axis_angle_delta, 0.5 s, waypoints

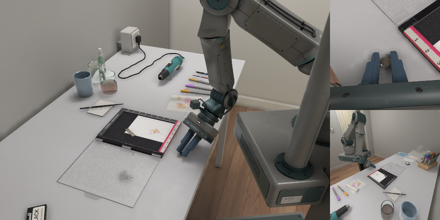R 143 389 779, -37 63 -68, 87 50 0, 16. Camera -556 511 1428, 82 -7 -57, -9 -100 0

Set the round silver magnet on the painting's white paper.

position: 5.2 3.5 4.1; rotation: -0.01 0.00 -1.00 10.2; gripper: 1.2
